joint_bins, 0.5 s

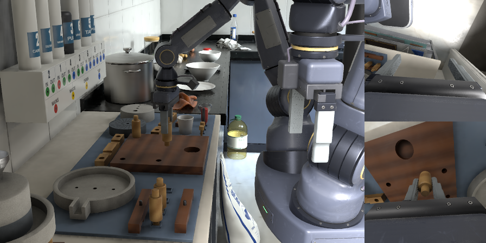R joints -10 18 -18 109 -18 52 22, 413 -280 118, 1 0 -100, 33 94 1, 29. L joints 46 -20 6 95 -13 92 -41, 214 439 336, 0 0 -100, 0 100 0, 110. Torso joints 512. Base. Camera 423 1070 565, -4 -95 -30, -100 4 0

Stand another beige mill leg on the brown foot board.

176 128 115 100 143 135 70 0 128 128 128 128 128 128 128 255 128 128 128 128
